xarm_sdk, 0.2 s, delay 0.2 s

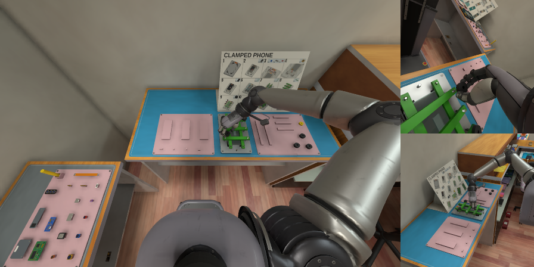R 432 -122 86, -3 0 -100, -33 94 1, 17, tips 13 24 104, 21 54 106, 5 53 105, -9 36 47. Base. Head 0 59. Camera 119 -1 602, 51 0 -86, 0 -100 0
arm.set_servo_cartesian([431.9, -121.7, 85.8, 179.6, -2.0, -160.6])
arm.set_gripper_position(178)
arm.move_thumb(12.6, 24.0, 104.5)
arm.move_index(21.0, 54.3, 105.7)
arm.move_middle(5.0, 52.6, 105.0)
arm.move_ring(-8.8, 36.4, 47.1)
base.move(0.0, 0.0, 0.0)
head.move(0.1, 59.0)

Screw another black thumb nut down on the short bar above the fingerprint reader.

arm.set_servo_cartesian([431.6, -119.7, 68.1, 179.1, -1.8, -160.3])
arm.set_gripper_position(23)
arm.move_thumb(15.2, 39.6, 99.6)
arm.move_index(19.0, 44.1, 102.7)
arm.move_middle(4.6, 47.4, 103.2)
arm.move_ring(-9.0, 35.6, 46.9)
base.move(0.1, 0.0, 0.0)
